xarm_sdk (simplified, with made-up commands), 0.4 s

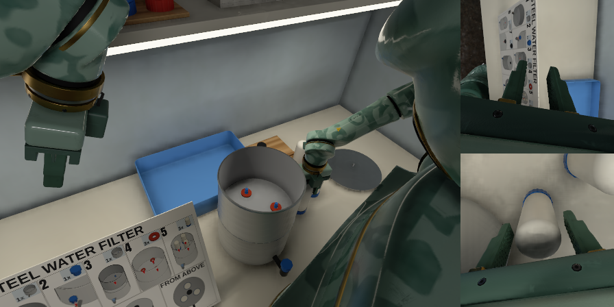R 314 -371 89, -1 1 -100, -47 -88 0, 67. L 416 192 521, 26 33 -91, 88 -46 9, 28. Base. Camera 91 196 784, 51 -51 -69, -68 -73 3
right.set_servo_cartesian([314.0, -370.6, 89.1, -179.9, 0.5, -28.1])
right.set_gripper_position(520)
left.set_servo_cartesian([416.0, 192.0, 521.3, 174.5, -24.4, 64.8])
left.set_gripper_position(216)
base.move(0.0, 0.0, 0.0)

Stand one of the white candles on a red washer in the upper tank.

right.set_servo_cartesian([313.9, -370.8, 90.2, -179.7, 0.2, -28.1])
right.set_gripper_position(123)
left.set_servo_cartesian([416.0, 192.0, 521.2, 174.5, -24.3, 64.8])
